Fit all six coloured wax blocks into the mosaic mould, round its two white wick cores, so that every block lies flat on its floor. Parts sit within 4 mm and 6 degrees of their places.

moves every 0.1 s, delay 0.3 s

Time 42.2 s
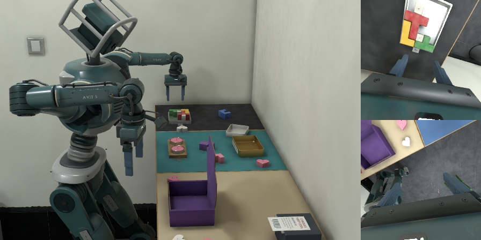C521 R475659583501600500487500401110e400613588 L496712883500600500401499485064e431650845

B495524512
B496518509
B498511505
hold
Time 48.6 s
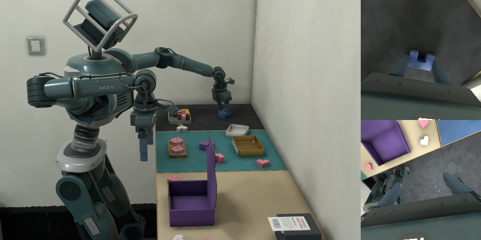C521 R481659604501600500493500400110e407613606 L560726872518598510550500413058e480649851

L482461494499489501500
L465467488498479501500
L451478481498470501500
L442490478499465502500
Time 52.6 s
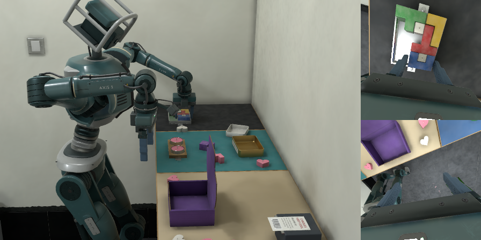C521 R481659604501600500493500400110e407613606 L508724852499598520600500507064e442646866

L511481467497541508500
L512493463497547509500
Re499500500 L512498463497548509503e527492495
L512501463497548508500
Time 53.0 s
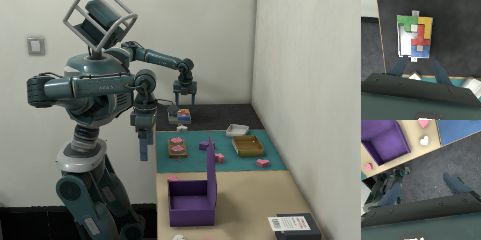C521 R481659604501600500493500400110e407613606 L510708847499598519598504483064e442645866

L512500463496547507500
L511503463496547507500
L512502464496548506500
L512502463497548506500e529491488
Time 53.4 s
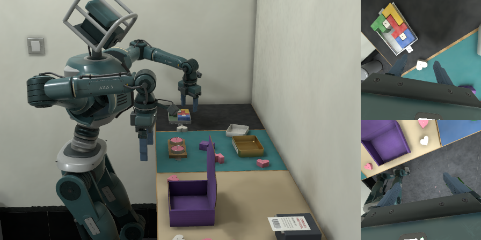C521 R481659604501600500493500400110e407613606 L515706831499599516565513425067e453642864

L512502463497548505500
L512502463497548505503
L512502463497548505500
L512502463496548504500
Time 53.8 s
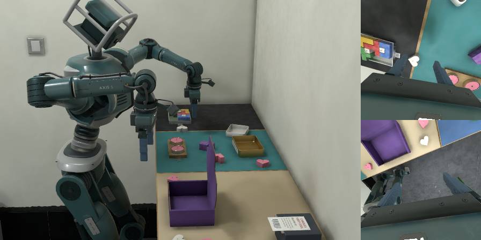C521 R481659604501600500493500400110e407613606 L520707816499599511501511401067e465639860

L512501463496548503500
L511502463497548503500e525496481
L512502463497548502500e525496479
L512504463497549502500e524498478
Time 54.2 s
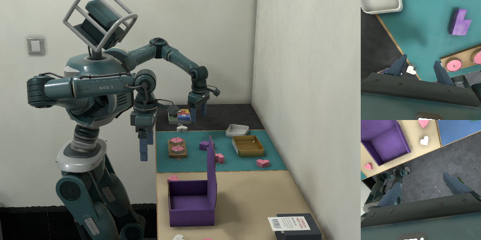C521 R481659604501600500493500400110e407613606 L525708801499600508436505423070e478638853

L512506464497548502503e523502477
L511512466497545501500e522506476
L510517470497540500500e518508479
L507521479498528500500
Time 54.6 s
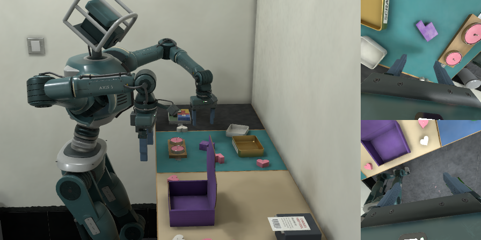C521 R481659604501600500493500400110e407613606 L530709785500600504402500482070e489637844

L503520489499515500500
L501513496499506500500
L500505499
hold
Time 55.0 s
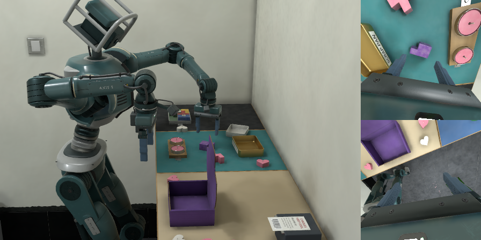C521 R481659604501600500493500400110e407613606 L534715773500600500407500536073e497640835

hold
L500509500
L501518501501500499500
L500522501
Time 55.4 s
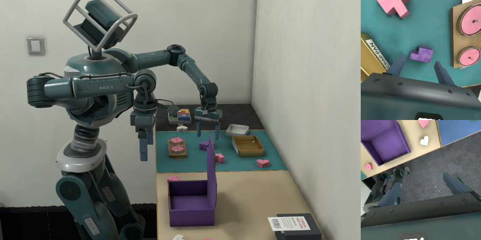C521 R481659604501600500493500400110e407613606 L534719772500600500409500541073e497641834

L500517500
L500510500
hold
hold
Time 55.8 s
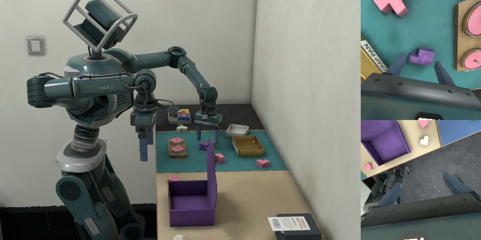C521 R481659604501600500493500400110e407613606 L534724772500600500409500541073e498644833

L500500500500500500460
L500500500500500500460
L500500500500500500460
L500500500500500500460
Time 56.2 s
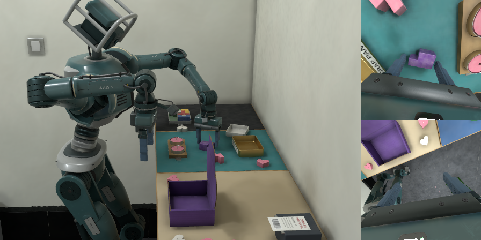C521 R481659604501600500493500400110e407613606 L534727772500600500409500541073e498645833

L500500500500500500490
L500500500500500500490
L500500500500500500490
hold
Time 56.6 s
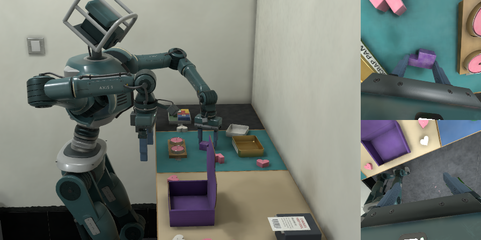C521 R481659604501600500493500400110e407613606 L534727772500600500409500541058e498645833

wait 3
L500489500
L499476502500498500500
L495463511500491500500
L489459523500483500500
L480468540500471500500e467485537
L473482553499462500500e454492545
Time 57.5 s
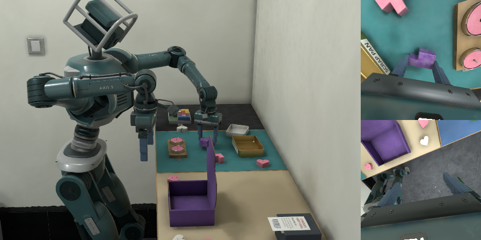C521 R481659604501600500493500400110e407613606 L534721773501600500408500539058e498643834

L470494560499457500500
L470499562500456501500
L469500562500455501500
L469500561500455501500
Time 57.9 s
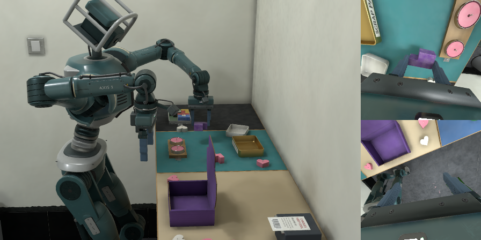C521 R481659604501600500493500400110e407613606 L525709790501600500400501496058e484638848

L469500561501455500500
L470500562501456500500
L470501562500456501500e435515507
L470501561500456501500e440516502
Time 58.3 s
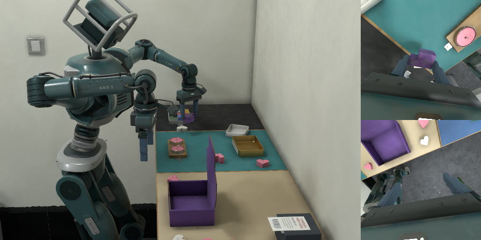C521 R481659604501600500493500400110e407613606 L512709816500600499423500436058e458642863

L472505556500459501500
L475509549501465500500
L483514534501476500500
L491516519501487500500
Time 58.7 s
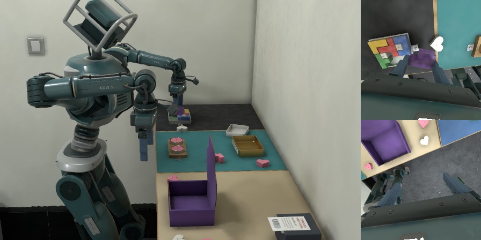C521 R481659604501600500493500400110e407613606 L500710841500600499476499403058e431648866

L497511507500495501500
L500504502500498500500
hold
hold
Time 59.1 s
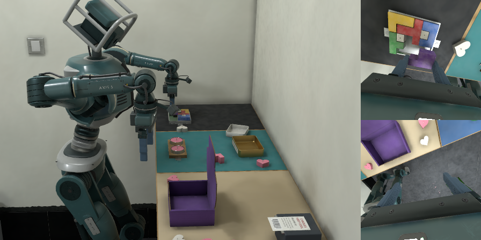C521 R481659604501600500493500400110e407613606 L493715854500600500507500400058e419650865

L500503500500501500500
L500507500
L500509500500501499500
L500508500
